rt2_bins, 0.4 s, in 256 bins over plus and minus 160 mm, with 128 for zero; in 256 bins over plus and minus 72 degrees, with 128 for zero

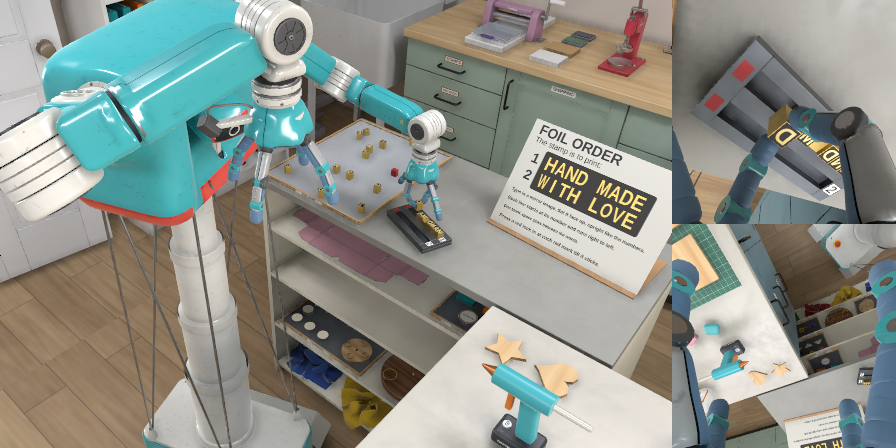R 381 -300 524, 0 0 -100, 0 100 0, 126, tips 0 -73 123, 72 0 123, 0 72 123, -72 0 123. L 424 382 62, 0 0 -100, 67 74 0, 15, tips 0 14 123, 90 0 113, 0 -14 123, -90 0 113. Base. Camera 699 -923 990, -29 74 -61, 93 36 1

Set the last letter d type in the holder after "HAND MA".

0 128 128 128 128 128 128 0 128 128 128 128 128 128 128 128 128 128 128 128 128 127 121 128 128 128 255 128 128 128 128 128 128 128 127 129 128 128 128 128 128 128
